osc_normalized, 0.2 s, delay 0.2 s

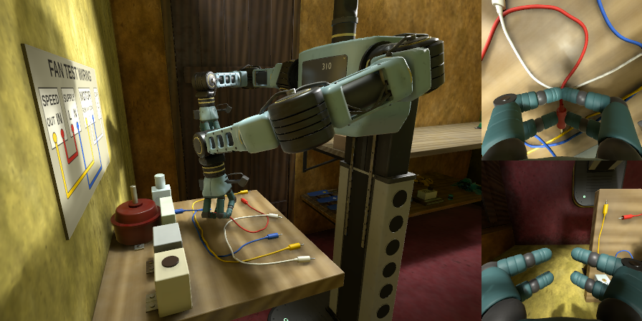R 360 -333 175, -7 0 -100, 0 100 0, 22, tips 19 -19 109, 19 19 109, -19 19 109, -19 -19 109. L 412 -8 16, -10 8 -99, 60 80 0, 0, tips 19 5 109, 19 -6 109, -19 -11 107, -19 11 107. Base. Camera 576 640 376, -31 -91 -27, -94 33 -2

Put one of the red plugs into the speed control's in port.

[0.000, 0.000, 0.000, 0.000, 0.000, 0.000, 0.60, 0.000, 0.000, 0.000, 0.000, 0.000, 0.000, 0.000, 0.000, 0.000, 0.000, 0.000, 0.000, 0.028, 0.221, 0.026, -0.002, -0.003, 0.164, 1.00, 0.000, 0.000, 0.000, 0.000, 0.000, 0.000, 0.000, 0.000, 0.000, 0.000, 0.000, 0.000, 0.000, 0.000, 0.000]
